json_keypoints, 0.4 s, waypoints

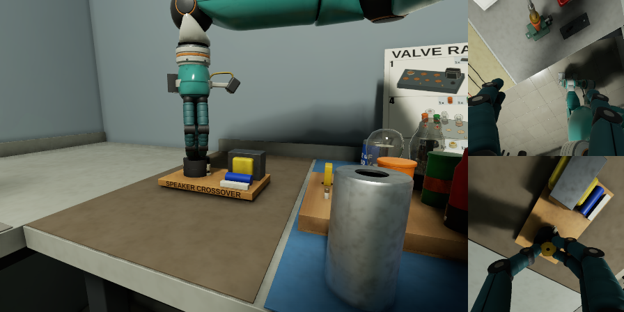R 568 -238 67, 1 1 -100, -93 38 -1, 14, tips 0 -15 145, 12 17 146, -12 16 146. L 342 360 294, 0 0 -100, 0 -100 0, 126, tips 0 75 145, 12 -74 147, -12 -74 147. Base. Head -34 12. Camera 167 -53 144, 81 -55 -21, -57 -82 0
{"right": {"points": [566.6, -239.1, 187.0, 583.5, -244.8, 67.1, 551.6, -231.8, 66.9], "thumb": [0.0, -15.0, 144.8], "index": [11.5, 16.6, 146.0], "middle": [-11.5, 16.5, 146.2]}, "left": {"points": [342.0, 360.4, 414.0, 342.3, 287.4, 293.9, 342.1, 433.5, 294.0], "thumb": [0.0, 75.1, 145.4], "index": [11.5, -74.1, 146.5], "middle": [-11.5, -74.1, 146.5]}, "base": [0.0, 0.0, 0.000], "head": [-0.601, 0.210]}

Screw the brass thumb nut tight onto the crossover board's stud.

{"right": {"points": [564.1, -242.4, 185.0, 567.6, -251.3, 64.9, 563.0, -231.9, 65.0], "thumb": [0.0, -1.8, 139.0], "index": [11.5, 6.8, 142.9], "middle": [-11.5, 6.4, 142.9]}, "left": {"points": [342.2, 360.3, 413.4, 342.4, 287.4, 293.4, 342.2, 433.5, 293.5]}, "base": [-0.1, -0.1, 0.000]}
